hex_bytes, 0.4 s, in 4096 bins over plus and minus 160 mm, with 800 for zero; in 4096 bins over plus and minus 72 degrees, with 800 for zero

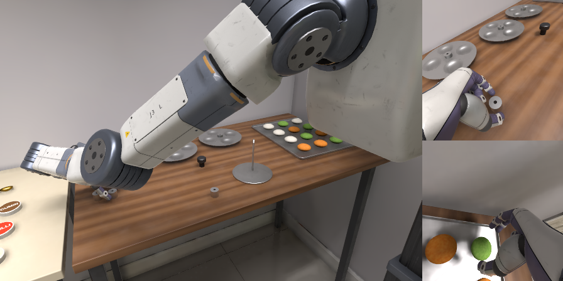R 520 416 1003, 0 100 0, 100 0 -9, 66, tips 15 6 124, 24 87 125, 6 88 125, -10 40 66, -21 39 60. L -323 463 657, 45 89 -4, -8 -1 -100, 22, tips 15 -21 125, 15 -73 125, 6 -44 74, -10 -41 66, -22 -39 60. Base. Camera 484, -1 42 91, 100 3 0

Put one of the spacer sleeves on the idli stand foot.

8008008008008008004F78008008008008008008008008008008008008008008007FD801809800806806D558027968007F484F800800800800800800800800800800800800800
